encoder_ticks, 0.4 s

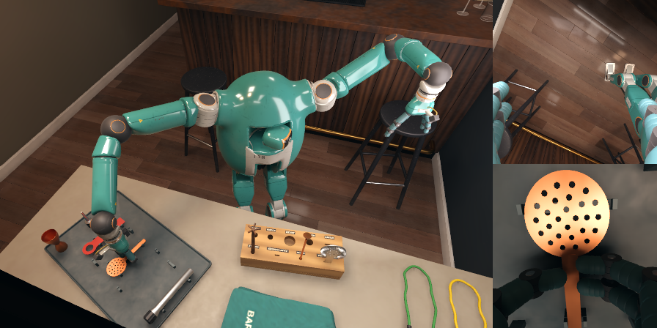R joints 93 91 -122 76 -61 56 -51, 403 -594 16, 1 0 -100, -74 -67 -1, 8, tips 0 -16 129, 12 9 130, -12 9 130. L joints 69 126 -45 112 -58 100 -77, 259 479 308, 0 0 -100, 0 -100 0, 126, tips 0 75 145, 12 -74 147, -12 -74 147. Torso joints 484. Base. Camera 929 -244 1048, -64 12 -76, 19 98 -1
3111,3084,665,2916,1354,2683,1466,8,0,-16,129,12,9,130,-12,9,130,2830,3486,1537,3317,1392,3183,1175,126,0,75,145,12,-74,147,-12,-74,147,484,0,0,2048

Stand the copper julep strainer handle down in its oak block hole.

3135,3100,670,2929,1337,2710,1478,0,0,-14,128,12,6,129,-12,6,130,2830,3487,1537,3317,1392,3183,1175,126,0,75,145,12,-74,147,-12,-74,147,484,0,0,2048
